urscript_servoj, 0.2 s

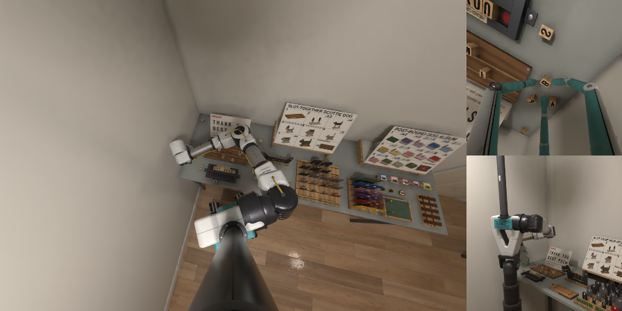R joints 72 2 -104 90 59 -89 35, 534 108 51, 22 -20 -96, 52 85 -6, 39, tips 0 -26 199, 23 13 199, -22 13 199. Torso joints 485. Base. Camera 31 -20 1144, 34 -11 -93, -31 -95 0
servoj([1.2613, 0.0325, -1.8073, 1.5656, 1.0368, -1.5510, 0.6028])
rq_move(198)
set_thumb([0.000, -0.026, 0.199])
set_index([0.023, 0.013, 0.199])
set_middle([-0.022, 0.013, 0.199])
set_torso([0.485])
set_base([0.000, 0.000, 0.0000])

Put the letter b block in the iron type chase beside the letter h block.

servoj([1.3039, 0.0659, -1.8489, 1.6252, 1.0744, -1.4621, 0.2304])
rq_move(197)
set_index([0.023, 0.013, 0.200])
